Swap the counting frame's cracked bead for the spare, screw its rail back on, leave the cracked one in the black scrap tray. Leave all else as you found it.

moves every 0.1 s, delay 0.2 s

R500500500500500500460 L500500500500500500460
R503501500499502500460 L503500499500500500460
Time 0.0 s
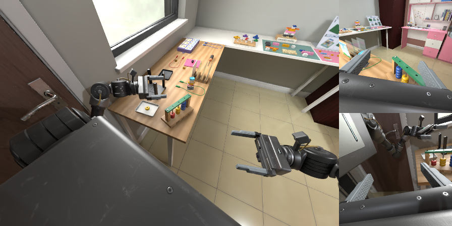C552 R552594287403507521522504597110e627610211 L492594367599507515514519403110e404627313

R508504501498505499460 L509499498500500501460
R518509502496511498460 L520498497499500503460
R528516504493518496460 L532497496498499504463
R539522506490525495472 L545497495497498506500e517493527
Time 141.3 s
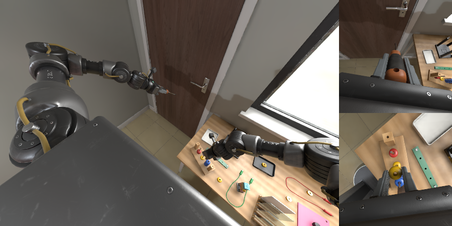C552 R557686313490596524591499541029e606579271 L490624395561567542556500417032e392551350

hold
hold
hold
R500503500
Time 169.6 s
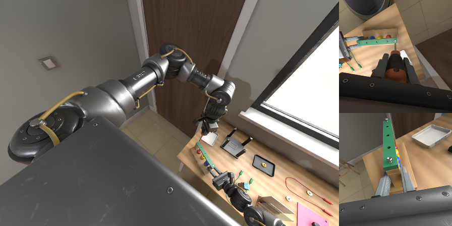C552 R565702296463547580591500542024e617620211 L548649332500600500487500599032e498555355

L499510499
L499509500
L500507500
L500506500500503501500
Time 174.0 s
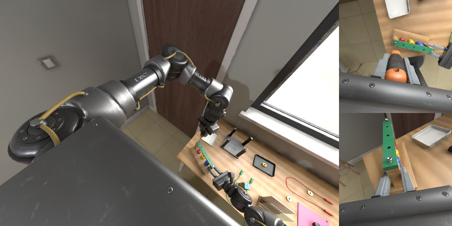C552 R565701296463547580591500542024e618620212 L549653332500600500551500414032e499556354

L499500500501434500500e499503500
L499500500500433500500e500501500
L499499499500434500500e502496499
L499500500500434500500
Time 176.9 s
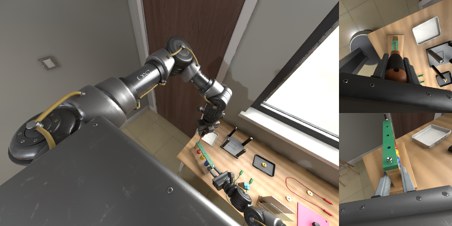C552 R565701297464547580591500541024e617620212 L549655332500600500599500511032e503549352

L500503500501565500500e501501500
L500503500500566499500
L500503500500566500500e500504500
L500503500500566500500
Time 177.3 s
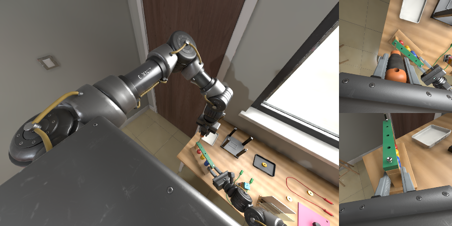C552 R565701297464547580591500541024e618620212 L549655332500600500572500431032e505546350

L500503499500566500500e500504500
L500503500500565500500e499505501
L499503500500565499500
L499503500500566499500e499502501
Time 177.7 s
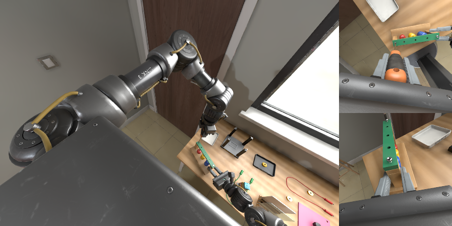C552 R565700297464547580591500541024e618619212 L549654332500600500492500400032e505545350

L499503500500566500500e500501501
L500503500500566500500e501504500
L499503500500561500500
L499499500
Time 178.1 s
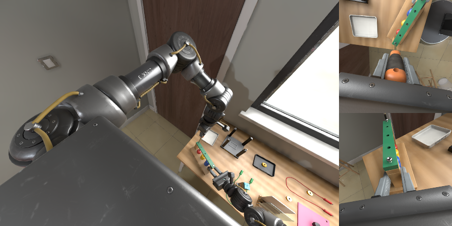C552 R565701297464547580591500541024e617620212 L549655332500600500419500441032e505546350

L500495500500505500500
L501494501499471500500
L501496501500449500500
L500499500500437500500
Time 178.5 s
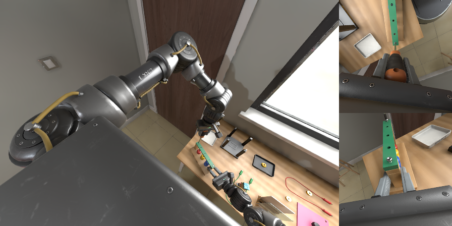C552 R565702296463547580591500541024e617620212 L549655331500600500401500487032e505545350

L500500500500434500500
L500500501500434500500
L500500501500435500500
L500500500500434500500e496512503
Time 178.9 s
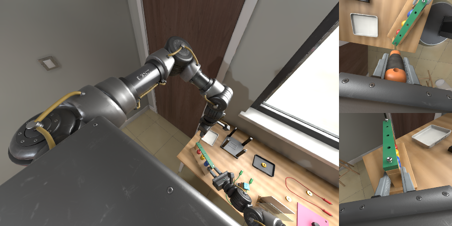C552 R565702296463547580591500542024e617620212 L549654332500600499437500422032e502550352

L499499501500434500500
L499500500500434500500e497510502
L499500501500434500500
L499500500500434500500
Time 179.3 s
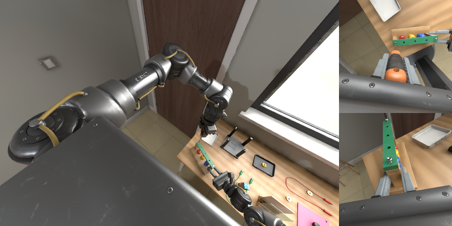C552 R565701296463547580591500542024e617620212 L549654332501600500521500402032e500555354

L499499500500434500500e497512501
L499500500500435500500e499502500
L499500500500435500500
L499500500500433500500e503497499
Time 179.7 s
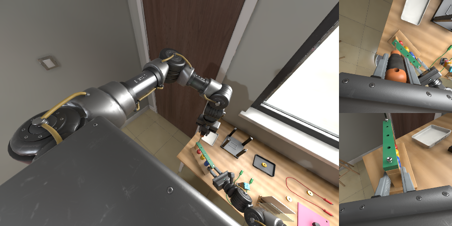C552 R565701296463547580591500542024e618620212 L549654332501600500589500455032e498560354

L499500500500433500500
L499499500500434500500e503495499
L499500499499434500500e500500500
L499499499500435500500e502496499
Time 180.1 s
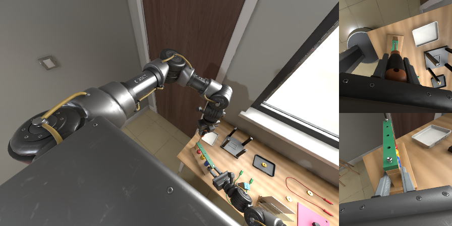C552 R565701296463547580591500541024e618620212 L548654332500600501591499540032e498560354

L499500499499436500500e501502500
L500500499500445500500
L500501499500457500500e502499499
L500502500500476500500
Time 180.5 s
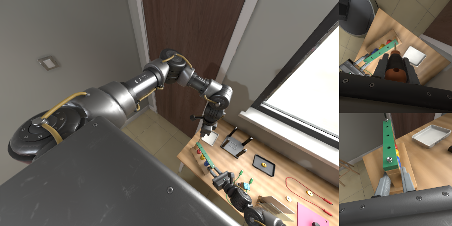C552 R565701296463547580591500542024e617620212 L548654332500600500527500596032e498559354

L500503500
L499505499
L499505500500500500500
hold
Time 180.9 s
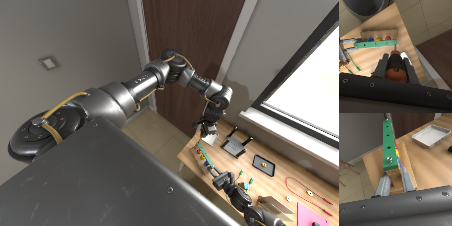C552 R565701297463547580591500542024e617620212 L548655332499600500488500599032e499560354

hold
L499503501500524500500e503494499
L500503501500548500500
L500503501500563500500
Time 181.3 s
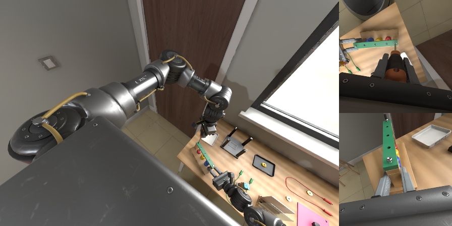C552 R565702297463547580591500542024e617620212 L548655332500600500487500599032e499560354

L500503501500566500500e509485496
L500503501500566500500
L500503501501566500500
L500503500501565500500
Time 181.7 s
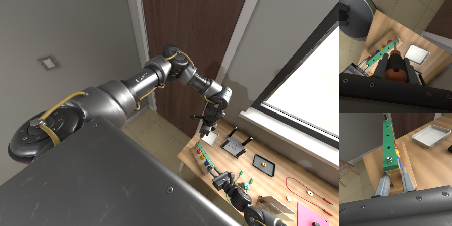C552 R565701297463547580591500541024e617620212 L548655332500600500556500583032e500555353

L500503501501566500500e509487493
L501503501500566500500
L501503501500566500500e506493495
L501503500501566500500
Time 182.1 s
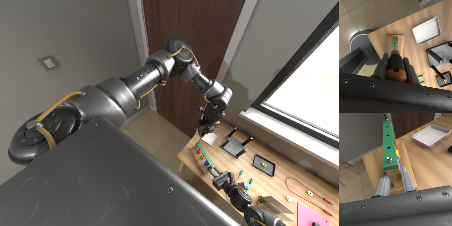C552 R565701297463547580591500541024e618620212 L549655332500600500599500511032e503549352

L500503500501566499500e501502499
L500503500500565499500e499503501
L500503500500566500500e499505501
L500503500500566500500
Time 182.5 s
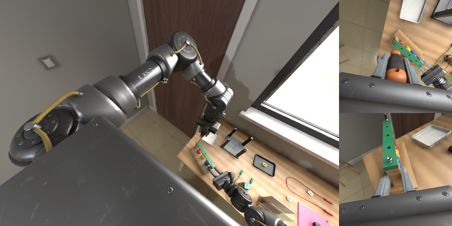C552 R565701297464547580591500541024e618619212 L549654332500600500572500431032e505545350

L500503499500566499500e501501499
L500503499500566499500e499504501
L500503499500565500500
L500503500500566500500e500502501
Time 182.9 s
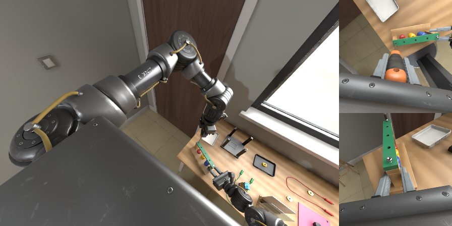C552 R565700297464547580591500541024e618619212 L549654332500600500493500400032e505545350

L499503500500566500500e499503501
L499503500500566500500e499505501
L499503500499561500500
L499499500
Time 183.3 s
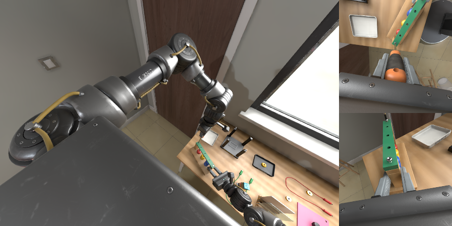C552 R565702297463547580591500541024e617620212 L549656332500600500419500441032e505546350

L500495500500505500500
L500494500500471500500
L500496500500449500500
L500499501500437500500
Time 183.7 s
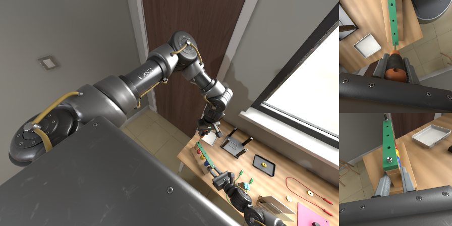C552 R564701296463547580591500541024e617620212 L549655331500600499401500487032e505545349

L501500501500435500500
L500500501500434500500e493515506
L500500500500434500500
L500499501501434500500
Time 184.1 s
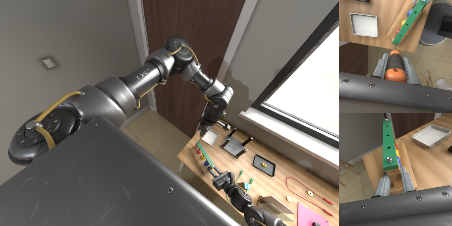C552 R565701296463547580591500542024e618620212 L549654332500600499437500423032e502550352

L500500501501434500500e496513502
L499500501500434500500e497509502
L499500500500434500500
L499500500500434500500
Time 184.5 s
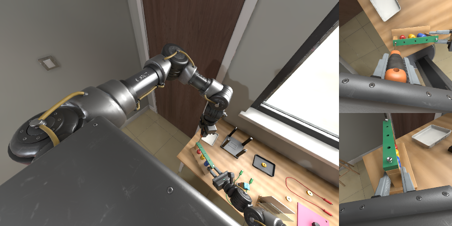C552 R565702296463547580591500542024e617620212 L549654332500600500521500402032e500556354

L499499500500434500500e497512501
L499500501500434500500e500502500
L499500500500434500500
L499500500500434500500e500498500
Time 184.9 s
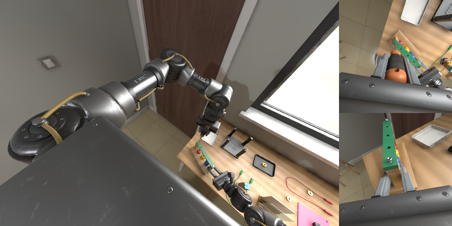C552 R565701296463547580591500542024e617620212 L549654332500600500589500454032e498560354

L499500499500434500500e499501500
L499499500500434500500e503495499
L499500499500434500500e500500500
L499499500500434500500e501496500
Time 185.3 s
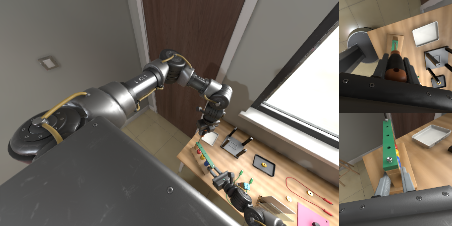C552 R565701296463547580591500542024e617620212 L548654332500600501591500541032e498560354

L499500499500436500500
L500500499500446500500e499503500
L499501499499458500500e501499500
L500502500500476500500
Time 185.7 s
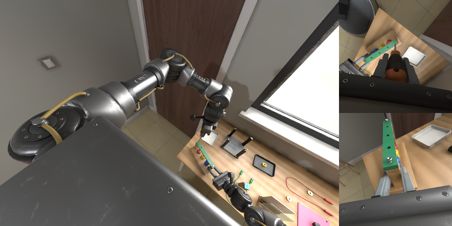C552 R565701296463547580591500542024e617620212 L548654332500600501527500596032e498559354

L500503500500490500500
L500505499
L500505500
L499504500500500500500
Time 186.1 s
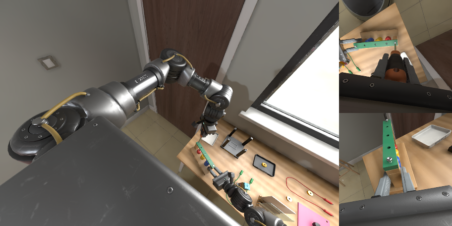C552 R565701296463547580591500542024e618620212 L548654332499600500488500599032e499559354

hold
hold
hold
L499503501500524500500e502494499
